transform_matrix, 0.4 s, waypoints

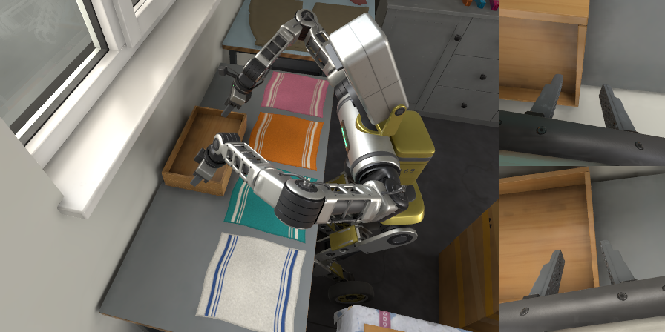R 483 -249 101, 49 -8 -87, -11 -99 3, 50. L 555 62 100, 48 -15 -87, 35 94 3, 50. Base. Camera 393 681 931, 0 -62 -78, -100 0 0
right matrix: 0.863 -0.107 0.493 0.483 -0.076 -0.994 -0.083 -0.249 0.499 0.034 -0.866 0.101; gripper: 0.050
left matrix: -0.804 0.353 0.479 0.555 0.322 0.935 -0.148 0.062 -0.500 0.035 -0.865 0.100; gripper: 0.050
base: 0.000 0.000 0.000

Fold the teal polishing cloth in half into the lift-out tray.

right matrix: 0.881 0.285 0.377 0.434 0.303 -0.953 0.012 -0.188 0.363 0.103 -0.926 0.099
left matrix: -0.629 0.702 0.334 0.502 0.685 0.704 -0.187 0.093 -0.366 0.111 -0.924 0.100
